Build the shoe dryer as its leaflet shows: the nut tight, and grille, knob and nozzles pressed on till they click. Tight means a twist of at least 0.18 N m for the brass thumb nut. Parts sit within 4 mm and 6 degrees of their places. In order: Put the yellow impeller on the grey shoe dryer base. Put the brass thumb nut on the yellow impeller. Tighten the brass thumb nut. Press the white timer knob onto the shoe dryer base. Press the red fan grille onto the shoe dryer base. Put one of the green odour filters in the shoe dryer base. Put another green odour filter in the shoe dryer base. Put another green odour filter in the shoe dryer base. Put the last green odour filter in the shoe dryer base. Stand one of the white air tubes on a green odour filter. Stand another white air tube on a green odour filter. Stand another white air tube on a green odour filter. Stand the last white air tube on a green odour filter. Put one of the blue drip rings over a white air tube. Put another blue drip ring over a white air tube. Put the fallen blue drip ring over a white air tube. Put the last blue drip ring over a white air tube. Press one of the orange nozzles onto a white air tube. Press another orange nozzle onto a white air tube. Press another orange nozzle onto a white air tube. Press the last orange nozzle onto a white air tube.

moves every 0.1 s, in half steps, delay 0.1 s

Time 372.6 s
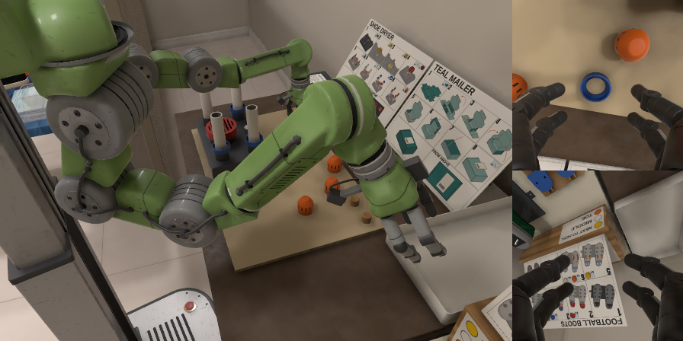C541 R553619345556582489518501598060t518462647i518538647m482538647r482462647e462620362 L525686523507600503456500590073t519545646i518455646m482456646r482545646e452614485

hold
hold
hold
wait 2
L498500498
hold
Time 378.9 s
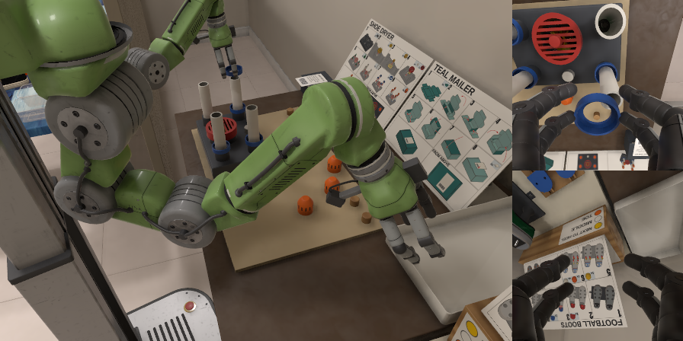C541 R553620345556582489518501598060t518462647i518538647m482538647r482462647e462620362 L461643546510599503479499598046t518531646i518469647m482466647r482534647e414612487

L396522491498506502500e450510465
L432530494m500525493r500476494
L464530498
L486516499m500526493r500475493
L494504500500500502500
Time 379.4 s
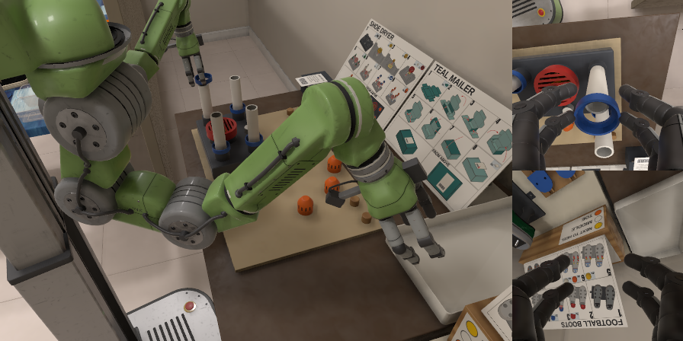C541 R553620345556582489518500598060t518462647i518538647m482538647r482462647e463621362 L438648544510599502484500599046t518531646i518469647m482466647r482534647e402616479

Lm500527493r500474493
hold
Lm500528492r500473492
hold
Lr500472492
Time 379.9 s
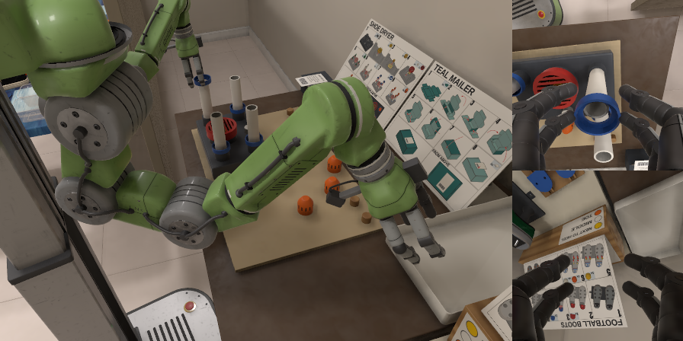C541 R553620345556582489518501598060t518462647i518538647m482538647r482462647e462621362 L437649544509600502484500599046t518531646i518469647m482466647r482534647e402617479

L498500498500500498500m500529492
L492502497503500488500m500529491r500471492
L486506495506500476500m500530491
L488508495503500480500r500470491
L494510496501500490500m500531491
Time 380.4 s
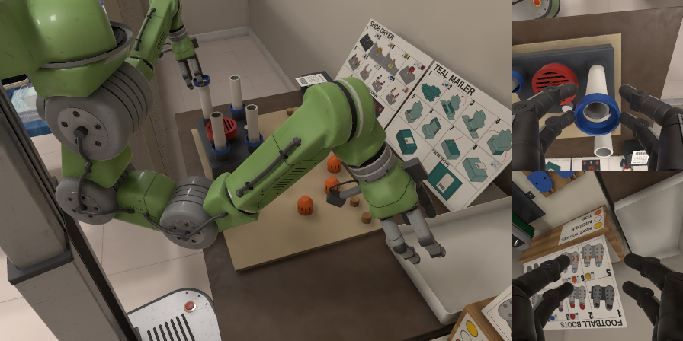C541 R553620346556582489518501598060t518462647i518538647m482538647r482462647e462621362 L436650544520598504484499599046t518531646i518469647m482466647r482534647e399620476

L500510498
L506506500m500532490r500469491
L504508500r500469490
L498508500r500468490
L496504498m500533490
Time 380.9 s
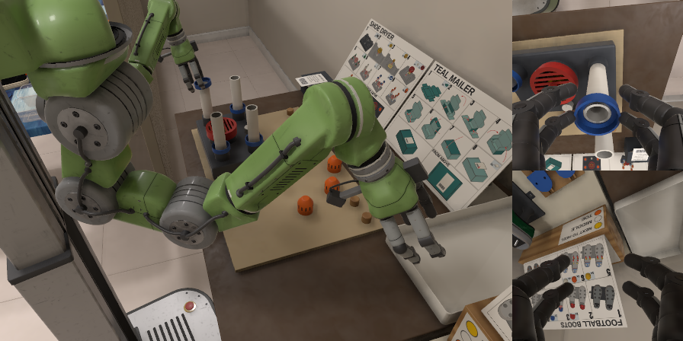C541 R553620346556582489518501598060t518462647i518538647m482538647r482462647e463621362 L437653544522598504484500599046t518531646i518469647m482466647r482534647e399623476

Lr500467490
Lm500533489
Lm500534489r500466489
L500502500
L498518500502500494500
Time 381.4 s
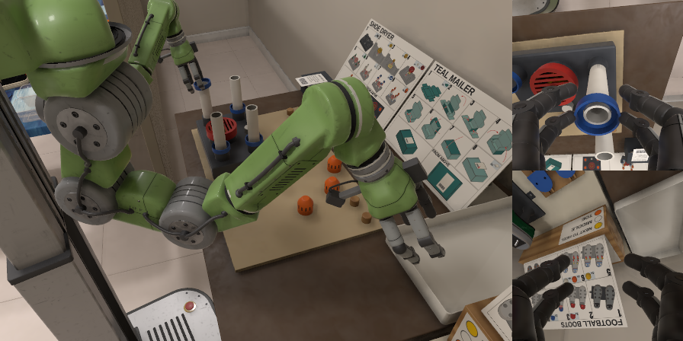C541 R553620345556582489518501598060t518462647i518538647m482538647r482462647e462621362 L437653543522597504484500599046t518531646i518469647m482467647r482534647e398624475

L496536500503500488500m500535488r500465489
L496554500501500484500r500465488
L498564500501500484500m500536488r500464488
L498572500503500486500
L498574500503500486500
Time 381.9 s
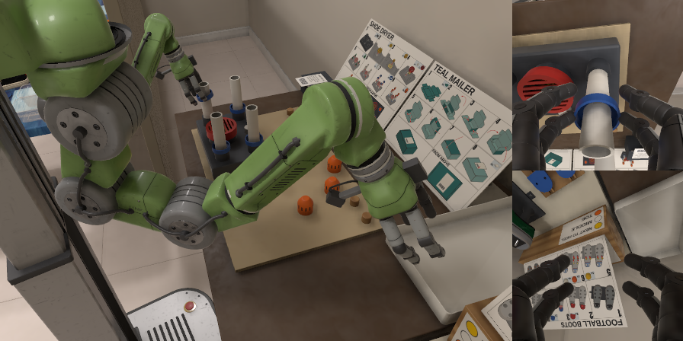C541 R553620345556582489518501598060t518462647i518538647m482538647r482462647e462621362 L437666544533594505484500599046t518531646i518469647m482467647r482534647e396632472

L498568500m500537487r500463487
L498558500
L498544498
L500528498m500538487r500462487
L498512498m500538486
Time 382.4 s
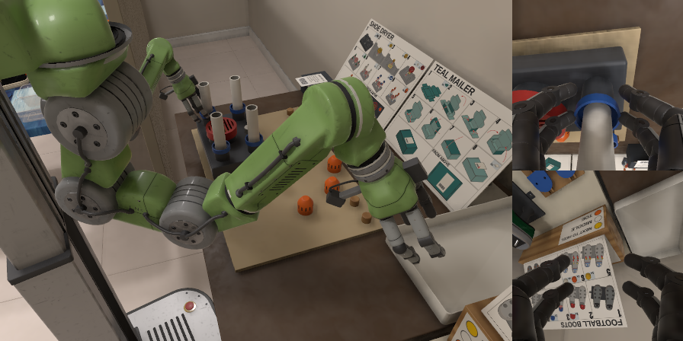C541 R553620345556582489518501598060t518462647i518538647m482538647r482462647e463621362 L437682544537593506484501599046t518531646i518469647m482467647r482534647e394640468

L498504498r500461486
Lm500539486
hold
Lt500503500i500497500m500537487r500464487
Lt500509500i500491500m500531489r500469489
Lt500512500i500488500m500526491r500474492
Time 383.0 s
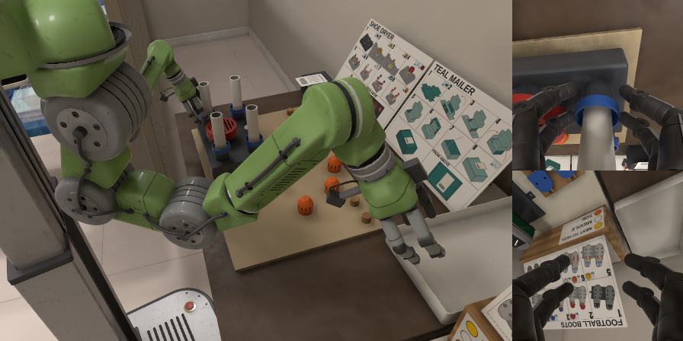C541 R553620345556582489518501598060t518462647i518538647m482538647r482462647e462621362 L437683544537593506484500599047t518532646i518469647m482467647r482534647e394641467

Lm500525492r500476492
Lm500523493r500477493
Lm500521494r500479494
Lm500519495r500480495
Lm500518495r500482495
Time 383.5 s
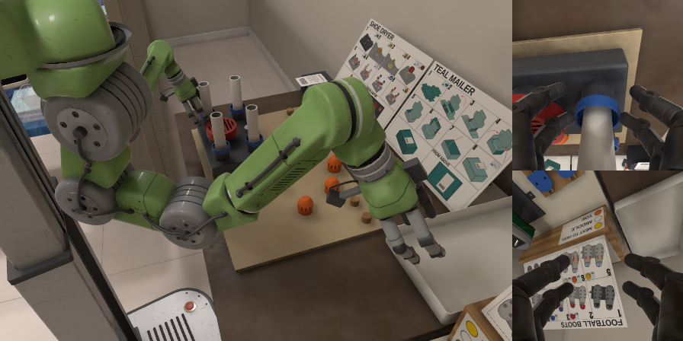C541 R553620345556582489518501598060t518462647i518538647m482538647r482462647e462621362 L437683544537593506484500599070t518543646i518457647m482466646r482534646e394641467

Lm500516496r500484496
Lm500514497r500485497
Lm500512497r500487498
Lm500511498r500489498
Lm500509498r500491499
Lm500508499r500492499
Lm500506499r500494499
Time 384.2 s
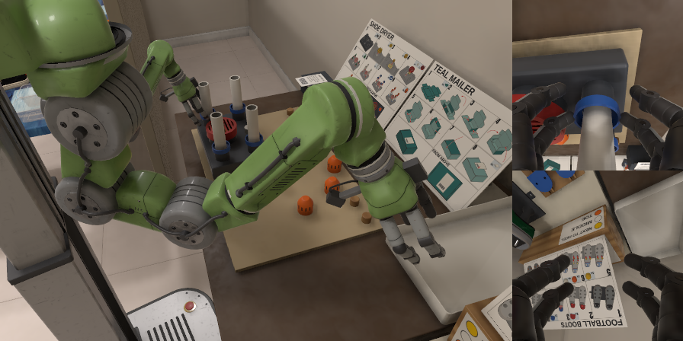C541 R553620345556582489518501598060t518462647i518538647m482538647r482462647e462621362 L437683544537593506484500599070t518543646i518457647m482465646r482534646e394641467

Lm500504500r500495500
Lm500503500r500497500
Lm500501500r500499500
Lm500500501r500500501
Lm500499500r500502500
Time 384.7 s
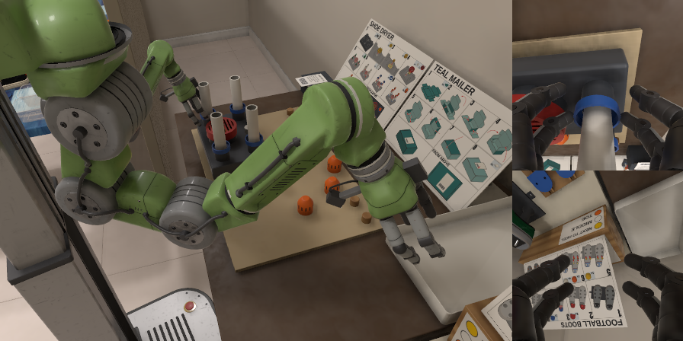C541 R553620345556582489518501598060t518462647i518538647m482538647r482462647e462621362 L437683544537593506484500599070t518543646i518457647m482465646r482535646e394641467

Lm500497500r500503500
Lm500496500r500504500
Lm500494500r500506500
Lm500495500
hold
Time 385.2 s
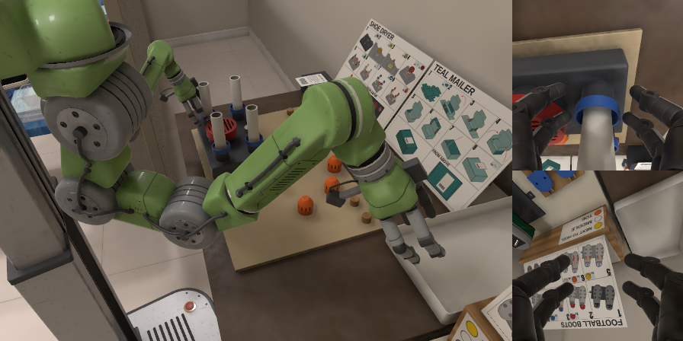C541 R553620345556582489518501598060t518462647i518538647m482538647r482462647e462621362 L437683544537593506484500599070t518543646i518457647m482460646r482540647e394641467

hold
L498472500r500501500
L498440500
L500406500
L500382498
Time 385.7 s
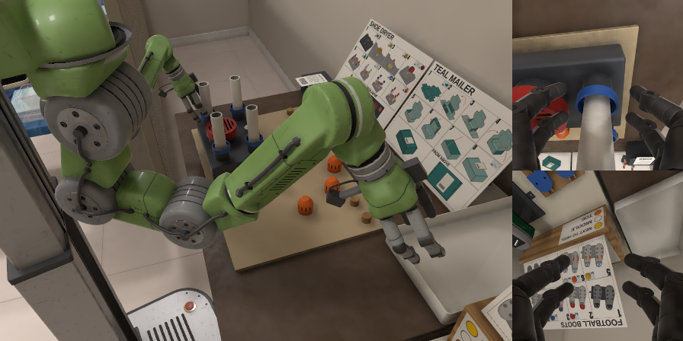C541 R553620346556582489518501598060t518462647i518538647m482538647r482462647e462621362 L437677544537593506484500599071t518543646i518457647m482457646r482543646e394639468

L502370498
L510372497
L551402487498502506500
L594438476497502510500
L618474470497500512500
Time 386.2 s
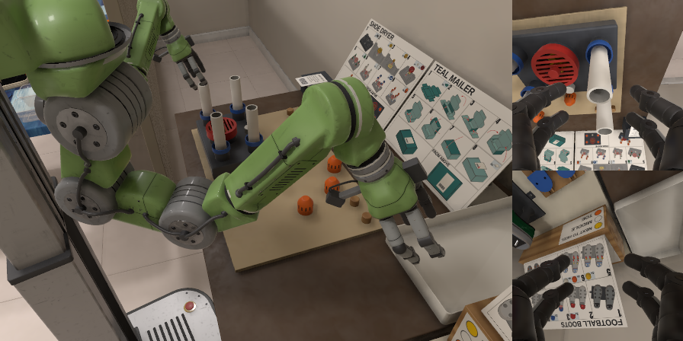C541 R552620345556582489518501598060t518462647i518538647m482538647r482462647e462621362 L442646543536593506484500599071t518543646i518457647m482457646r482543646e398623474

L624496468497500512500
L626508468497500514500
L626510468497500514500
L626512468499500514500
L622518468499500514500
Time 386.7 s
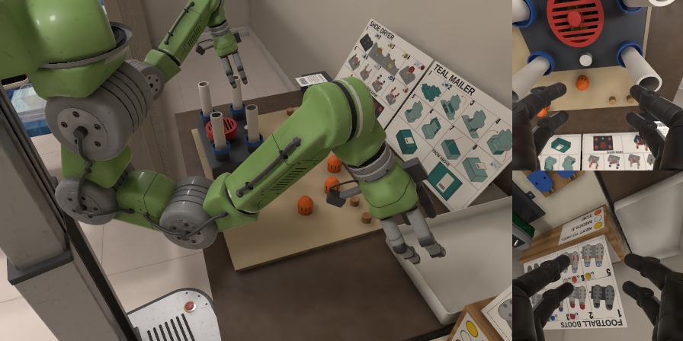C541 R553620346556582489518501598060t518462647i518538647m482538647r482462647e462621362 L476645535522597503484501599071t518543646i518457647m482457646r482543646e415616481

L608546471499500514500
L588578478499500512500
L561606486499500512500
L537620492499500512500
L518624495499500508500
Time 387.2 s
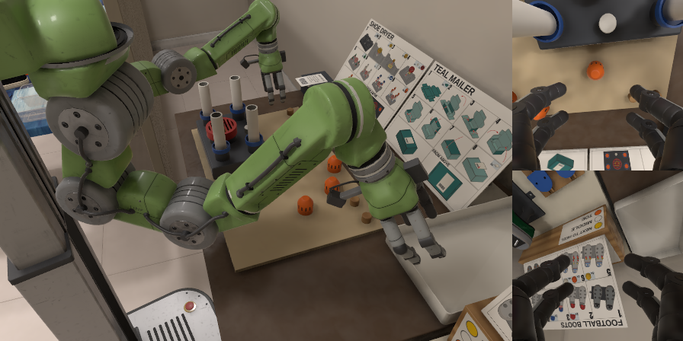C541 R553620345556582489518501598060t518462647i518538647m482538647r482462647e462621362 L503661528507600501484500599071t518543646i518457647m482457646r482543646e436614485

L510620497500500506500
R496498500 L502594500500500504500
Re502498500 L498562502e506524502
L496532500502500498500
hold
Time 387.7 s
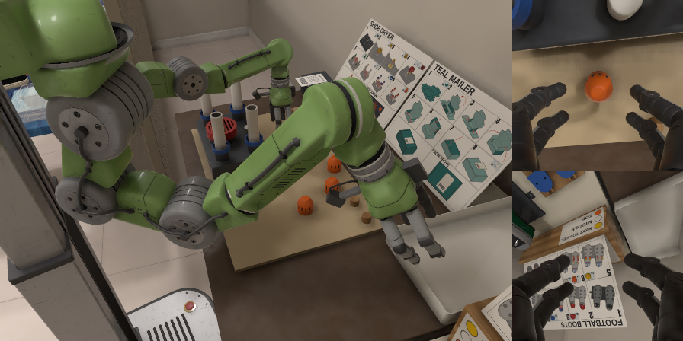C541 R553620345556582489518501598060t518462647i518538647m482538647r482462647e462621362 L506688527499600499484501599071t518543646i518457647m482457646r482543646e441621486

hold
hold
L498512502t500497500i500503500m500503500r500497500
L500524502t500491500i500508500m500509500r500491500
L500534500t500488500i500512500m500512500r500488500
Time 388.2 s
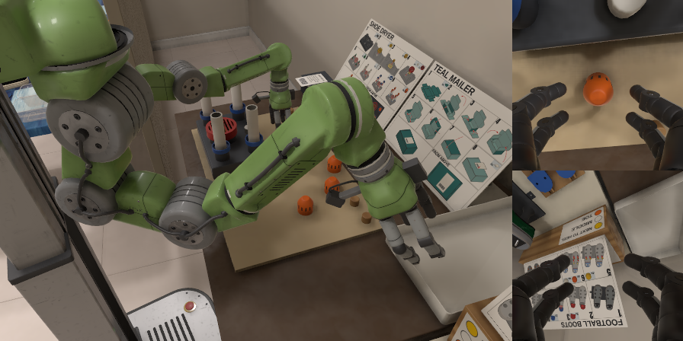C541 R553620345556582489518501598060t518462647i518538647m482538647r482462647e462621362 L506691527500600500484500599070t518543646i518457647m482457646r482543646e441622486

L498538500t500488500i500512500m500512500r500488500
L496540500t500488500i500512500m500512500r500488500
L498534500t500488500i500512500m500512500r500488500
L496520498t500497499i500505499m500504499r500496499
Lt500487496i500520494m500519494r500481494
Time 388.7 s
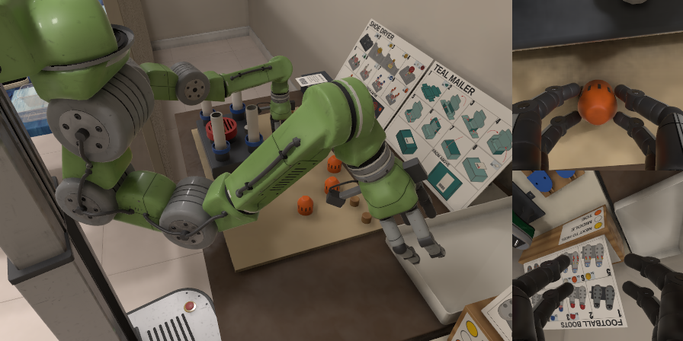C541 R553620345556582489518501598060t518462647i518538647m482538647r482462647e462621362 L506701527500600500484500599034t518524647i518474647m482475646r482525647e442624487

Lt500476489i500534484m500534484r500466484
Lt500475490i500534484m500534485r500466484
Lt500479491i500529486m500529487r500470486
hold
hold
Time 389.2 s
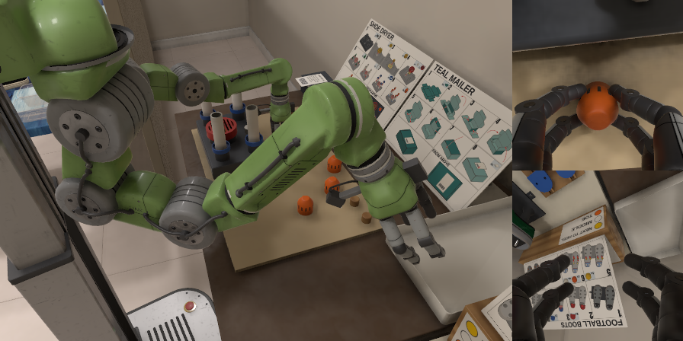C541 R553620345556582489518501598060t518462647i518538647m482538647r482462647e462621362 L506702527500600500484500599023t519519645i518480645m482480645r482520645e442624486

hold
L498476500
L498450500
L496422502t499479491i500531485m500531486r500469485
L494398502t499476489i500535482m500534483r500465482
L490382505t499473486i500539478m500538479r500461478
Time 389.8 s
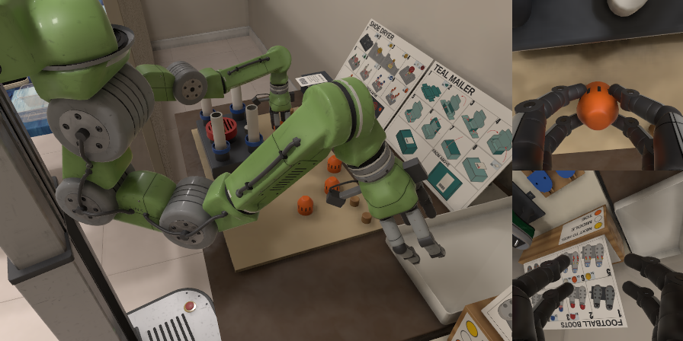C541 R553620345556582489518501598060t518462647i518538647m482538647r482462647e462621362 L506689527501600500484500599023t519519645i518480645m482480645r482520645e440623486

L483380511t499472485i500540476m500540477r500460476
L473384518498498504500
L460392527t499472486r500460477
L441410542e479464521
L422428557500500502500
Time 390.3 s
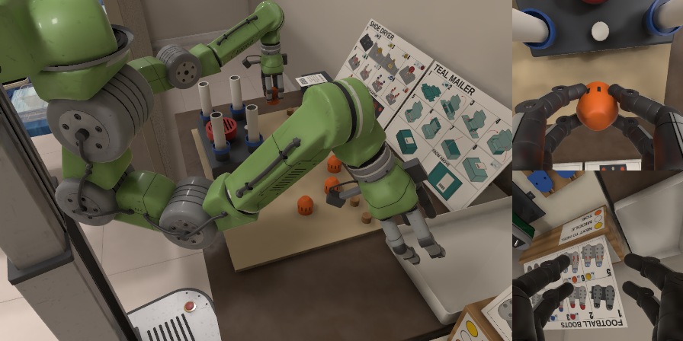C541 R553620345556582489518501598060t518462647i518538647m482538647r482462647e462621362 L499658532500600500483500599022t519519645i518480645m482480645r482520645e438612487

L412442562
Re502502500 L410446562e462460526
L412454560
L420466555
L445494539t499475488i501537480m501536481r501464481
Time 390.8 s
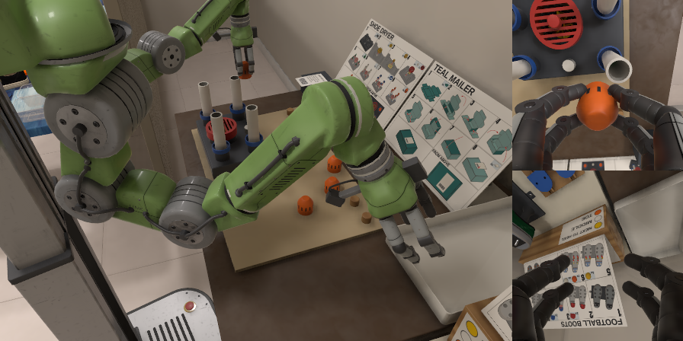C541 R553620345556582489518501598060t518462647i518538647m482538647r482462647e462621362 L476644549500600500483500599022t519519645i518480645m482480645r482520645e427604493

L471514520t499476489i501535481m501535482r501465482
L488514507t499479491i501532484m501531485r501469485
L496506500500500502500t499481492i501529486m501529487r501471487
Li501529486m501529487r501471487
Li501529487m501529487r501471487
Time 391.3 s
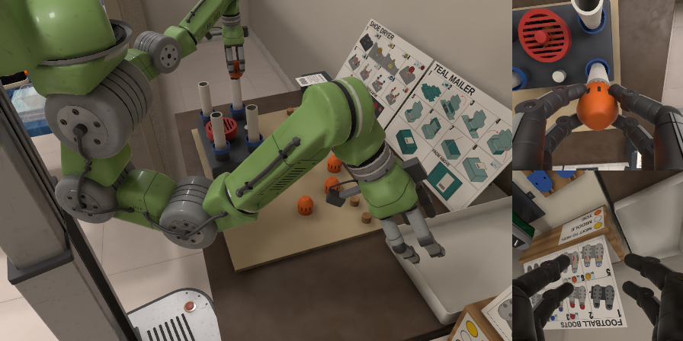C541 R553620346556582489518501598060t518462647i518538647m482538647r482462647e462621362 L470646553499600500483500599023t519519645i518480645m482480645r482520645e424604495

hold
hold
L482502499503500484500
L468504498506500470500
L474506496504500476500t499479491i501531485m501531485r501469485
L490506497501500488500t499481492i501529486m501529487r501471486
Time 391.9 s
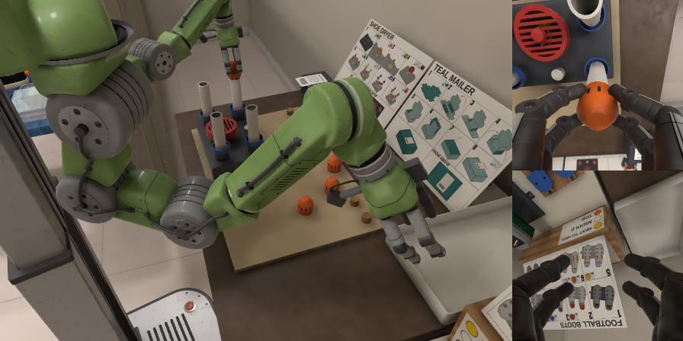C541 R553620346556582489518501598060t518462647i518538647m482538647r482462647e462621362 L467646553510600502483499599023t519519645i518480645m482480645r482520645e418609492

L506508500i501529487m501529487r501471487
L514506501i501529487m501529487r501471487
L510506501500500506500i501529487m501529487r501471487
L502506500499500510500i501529486m501529487r501471486
L500504500497500516500i501529486m501529487r501471486
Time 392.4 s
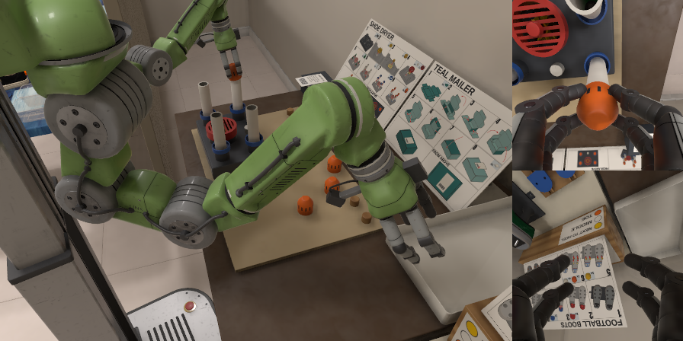C541 R553620346556582489518501598060t518462647i518538647m482538647r482462647e462621362 L468649553513599502483500599023t519519645i518480645m482480645r482520645e418612492

L500506498497500520500i501529487m501529487r501471487
L500504498499500514500i501529487m501529487r501471487
Lt499479491i501531485m501531485r501469485
Lt499476489i501535482m501535482r501465482
Lt499473487i501539478m501538479r501461478
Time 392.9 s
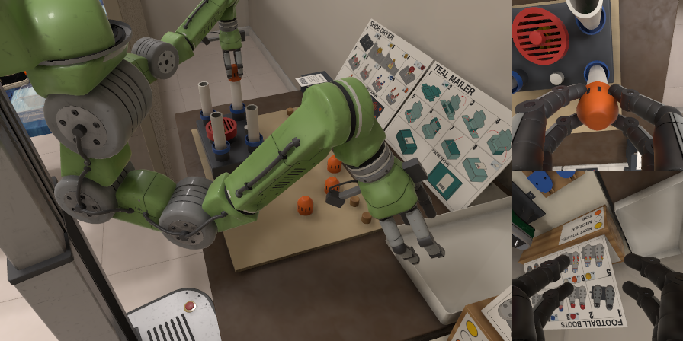C541 R553620345556582489518501598060t518462647i518538647m482538647r482462647e462621362 L469649553501600501483499599023t519519645i518480645m482480645r482520645e422608494

L496504498t499472486i501540477m501540477r501460477
L496514498i501540477m501540477r501460477
L498524500i501540476m501540477r501460477
L498528500i502540476m502540477r502460477
L498530498i502540477m502539477r502460477
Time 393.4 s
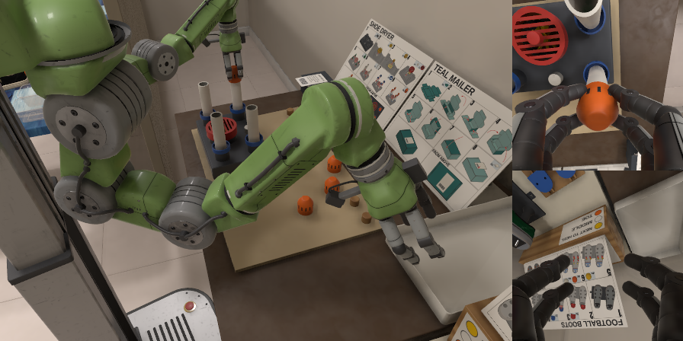C541 R552620345556582489518500598060t518462647i518538647m482538647r482462647e462621362 L469651553502600501483499599022t519519645i518481645m482481645r482520645e422609494

L496532498i502539477m502539477r502460477
L498528500
hold
L496530500
hold
hold
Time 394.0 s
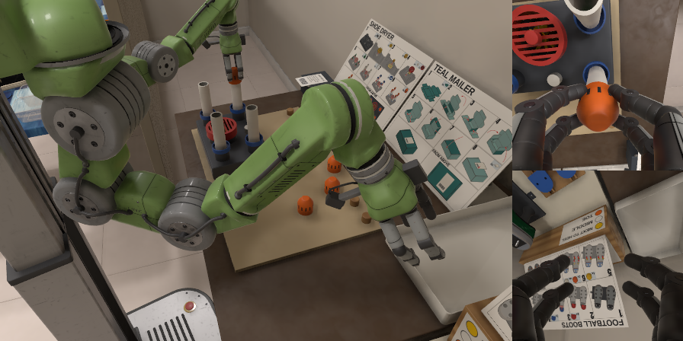C541 R552620345556582489518500598060t518462647i518538647m482538647r482462647e462621362 L469652553502600502483498599022t519519645i518481645m482481644r482520645e422610494

L496514500t499479490i500531485m500531485r500468484
L496500500t500492497i500512496m500511496r500488496
L498498500t500501500i500500501m500500501r500500501
Lt500501500i500499500m500499500r500501500
Lt500501500i500499500m500499500r500501500
Lt500502499i500499499m500499499r500501499
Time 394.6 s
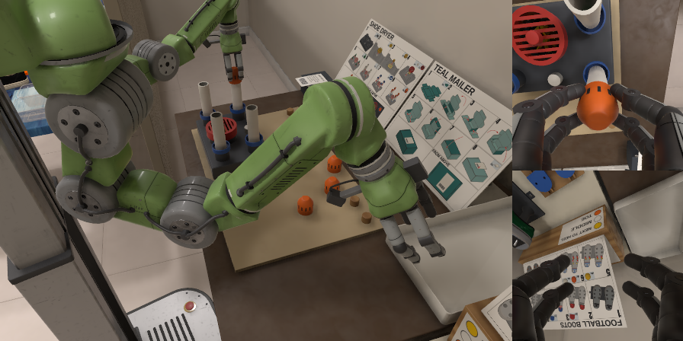C541 R553620346556582489518501598060t518462647i518538647m482538647r482462647e462621362 L469652553501600501483499599027t519521645i518479646m482479646r482522646e422609494

Lt499506500i500495500m500495500r500506500
Lt499511501i500490501m500490501r500510500
Lt499510501i500489501m500489501r500511500
Lt500505501i500494501m500494501r500506501
Lr500502501
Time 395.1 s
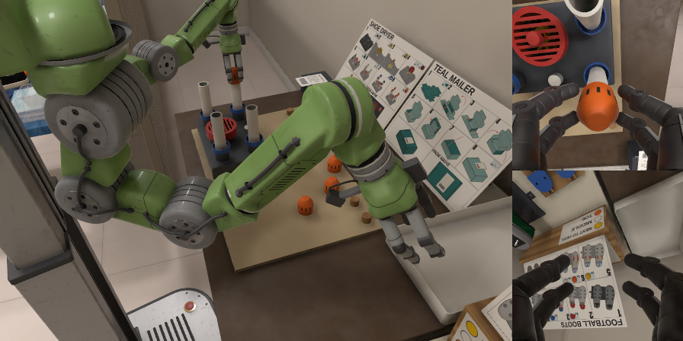C541 R553620346556582489518501598060t518462647i518538647m482538647r482462647e462621362 L468652553501600501483499599046t519531646i518470646m482470646r482531646e422610494

Lr500499501
Lr500499500
L498498500
L498492500t500502500i500499500m500498500r500501500
L498470500
L500440498
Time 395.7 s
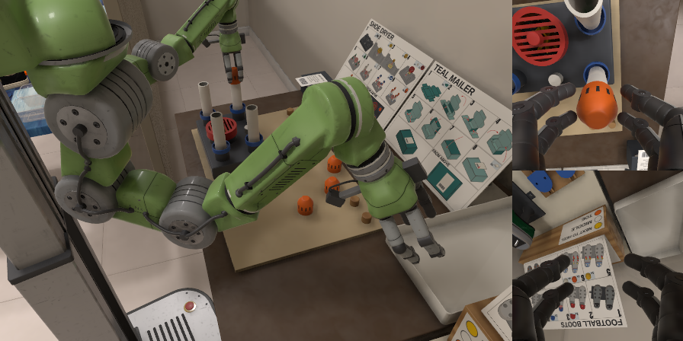C541 R553620346556582489518501598060t518462647i518538647m482538647r482462647e462621362 L468651553501600501483499599050t519533646i518467646m482467646r482533647e422609494

L505406492i500499500
L513390479
L537410448498500498500
L559448422498500496500
L570496408500502496500
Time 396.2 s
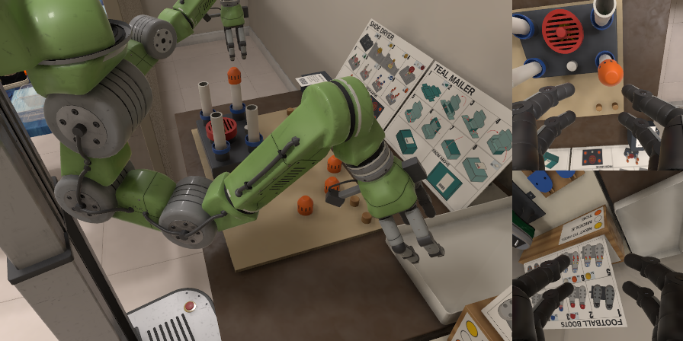C541 R552620346556582489518501598060t518462647i518538647m482538647r482462647e462621362 L475628545503600501483500599052t519534646i518466646m482466646r482533647e424593492

L572536407500500496500
L572558407498500496500
L570564410498500494500
L568566412500500494500
L568566412500500494500
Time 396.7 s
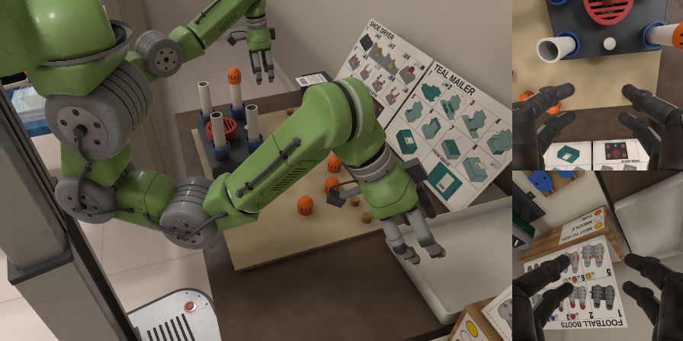C541 R553620345556582489518501598060t518462647i518538647m482538647r482462647e462621362 L495640521507600501483500599052t519534646i518466646m482466646r482533647e429599480

L570566410500500494500
L568566412501500492500
L568568412
L568566412500500494500
L570564412501500492500
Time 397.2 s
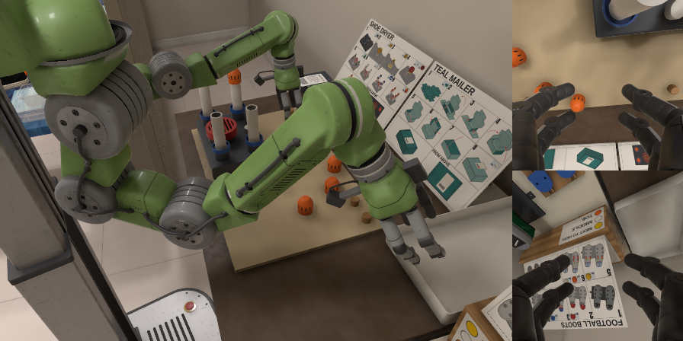C541 R553620345556582489518501598060t518462647i518538647m482538647r482462647e462621362 L515658496510599502483500599052t519534646i518466646m482466646r482533647e435609471

L568566414501502492500
L568568414501502492500
L566570416501500492500
L561572422
L555570431500500494500
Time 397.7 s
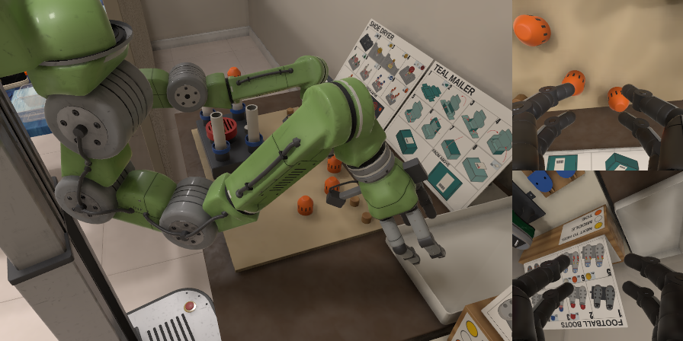C541 R553620345556582489518501598060t518462647i518538647m482538647r482462647e462621362 L534678473514599503484499599052t519534646i518466646m482466646r482533647e447614462

L537558454
L518540475
L505520492
L500504500
hold
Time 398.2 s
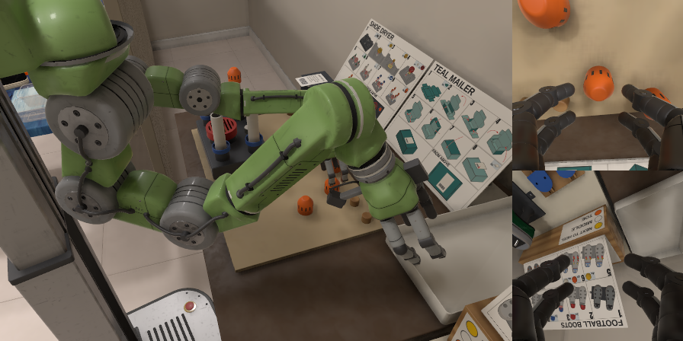C541 R553620345556582489518501598060t518462647i518538647m482538647r482462647e462621362 L542690464516599503484499599052t519534646i518466646m482466646r482533647e455614457

hold
hold
hold
L498498504
hold
hold
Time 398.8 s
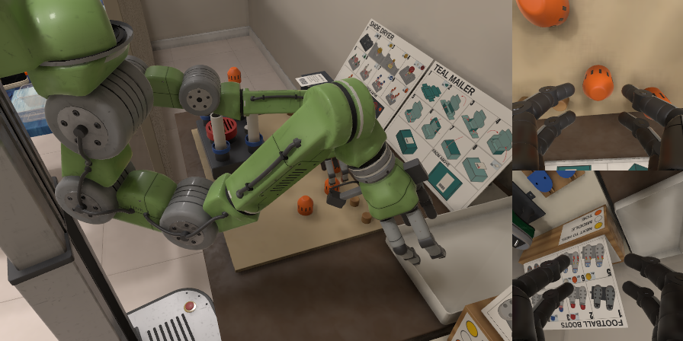C541 R553620345556582489518500598060t518462647i518538647m482538647r482462647e462621362 L542690464517599503484500599052t519534646i518466646m482466646r482533647e455614457

L496502500r500499500
L496524500t500494500i500506500m500506500r500494500
L496548500t500489500i500511500m500511500r500488500
L496552500t500489500i500512500m500512500r500488500
L496544502500500498500t500496500i500504500m500504500r500499500
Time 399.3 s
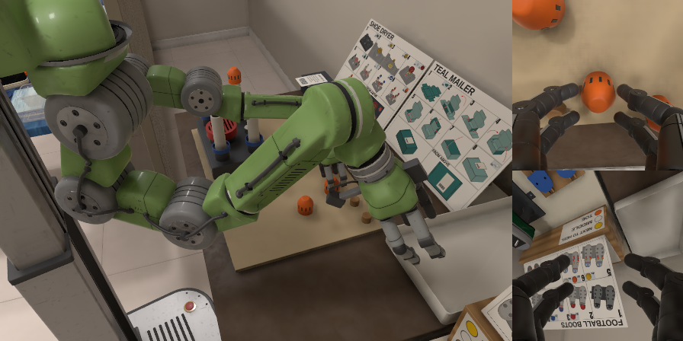C541 R553620345556582489518500598060t518462647i518538647m482538647r482462647e462621362 L541697464516599503484500599037t519526646i518473646m482473646r482526647e456615458

L498524502t500492498i500512497m500512497r500487496
Lt500481493i500527489m500527489r500472488
L496498500t500478491i500532485m500531486r500467485
hold
Lt499480491i500531485m500530486
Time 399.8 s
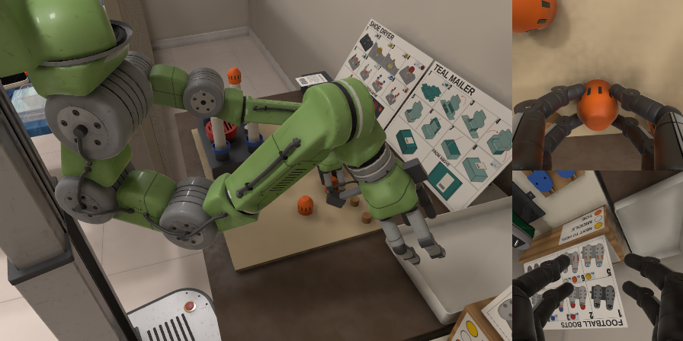C541 R553620345556582489518500598060t518462647i518538647m482538647r482462647e462621362 L542702464517598503484500599025t519520645i518479645m482480645r482520645e457616458

Lt499479491r500469485
L498494502i500533484m500531485r500468484
L496472502t499478490i500533483m500532484r500467483
L488444505t499477490i500534483m500533484r500466483
L469416520t499476489i500536481m500535482r500464481
L445398537498500502500t499473486i500540477m500538478r500461477
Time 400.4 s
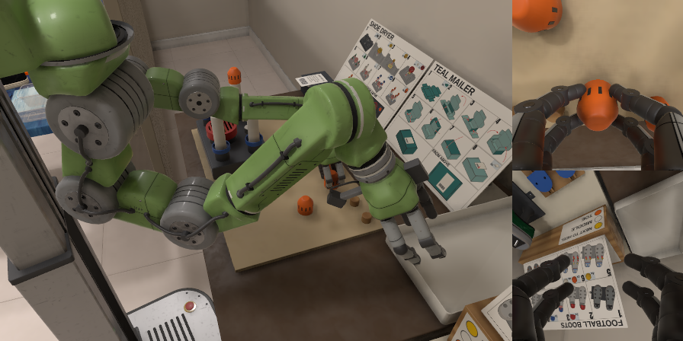C541 R553620345556582489518500598060t518462647i518538647m482538647r482462647e462621362 L540693465517598503484500599024t519520645i518480645m482480645r482519645e454616458

L427398549i500541476m500539477r500460476e437508520
L418404559500500504500t499472486r500460477
L414412560500500506500t499473486
L414414560
L414414562500500506500
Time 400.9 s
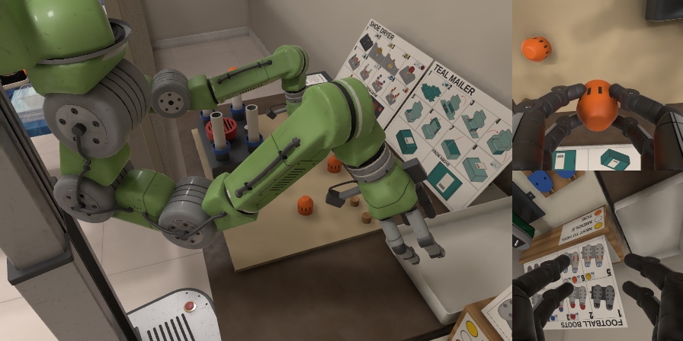C541 R553620345556582489518500598060t518462647i518538647m482538647r482462647e462621362 L520667479517599502484500599024t520519645i518480645m482480645r482519645e436617462

L412414562
L412414562500498506500e461476517
L410416562e469484518
L408434564498500506500e469492520
L414460562e469496516
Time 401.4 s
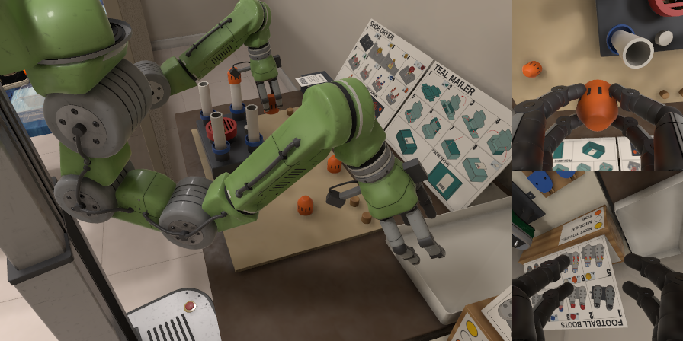C541 R553620345556582489518500598060t518462647i518538647m482538647r482462647e462621362 L496644495515599502483500599024t520519645i518480645m482480645r482519645e422613466

L441498542e473508508
L471528520
L488526507
L496508502502500502500
hold
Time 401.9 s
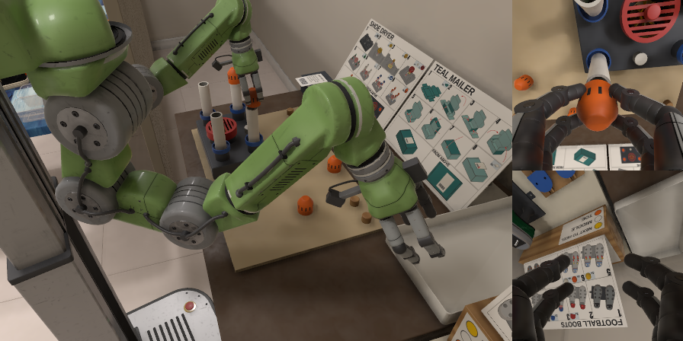C541 R553620345556582489518501598060t518462647i518538647m482538647r482462647e463621362 L485645503513599501483501599024t520519645i518480645m482480645r482519645e416616468

hold
hold
hold
L482502499501500484500
L468506498502500470500
L472508498504500476500
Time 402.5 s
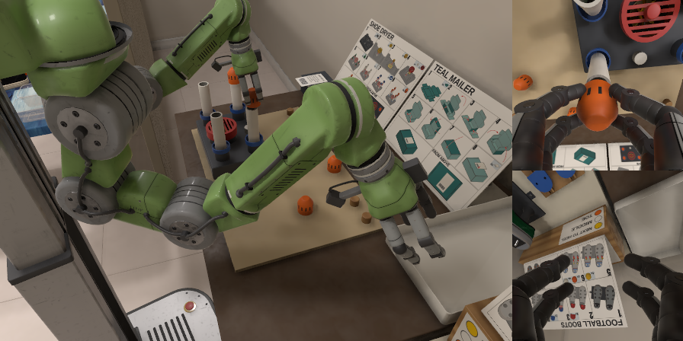C541 R553620345556582489518501598060t518462647i518538647m482538647r482462647e462621362 L484646503517599502484500599024t520519645i518480645m482480645r482519645e413618467

L490510499503500490500
L506510500
L512506503
L510504503498500504500
L504506500497500510500
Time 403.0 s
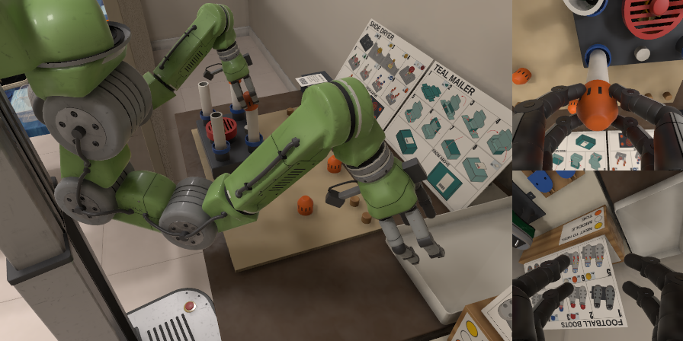C541 R553620345556582489518501598060t518462647i518538647m482538647r482462647e463621362 L483648503528596504484501599024t520519645i518480645m482480645r482519645e408625465

L500506498497500516500
L498506500497500520500i501541476m501539478r501461478
L498504500499500514500
L498504500
hold
